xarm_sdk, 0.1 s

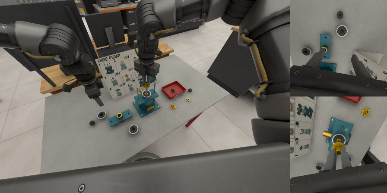R 502 -58 236, 0 0 -100, -59 -81 0, 14. L 456 198 192, 0 0 -100, 95 30 0, 74. Base. Head -6 53. Camera 125 -8 606, 60 -7 -79, -11 -99 0
right.set_servo_cartesian([501.6, -57.6, 236.4, 179.9, 0.1, -36.3])
right.set_gripper_position(107)
left.set_servo_cartesian([455.9, 197.5, 191.7, -179.9, 0.0, 107.6])
left.set_gripper_position(569)
base.move(0.0, 0.0, 0.0)
head.move(-6.4, 52.6)

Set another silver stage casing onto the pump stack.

right.set_servo_cartesian([501.7, -58.5, 230.2, 180.1, 0.0, -36.4])
right.set_gripper_position(53)
left.set_servo_cartesian([450.3, 227.4, 145.5, -179.9, 0.0, 106.6])
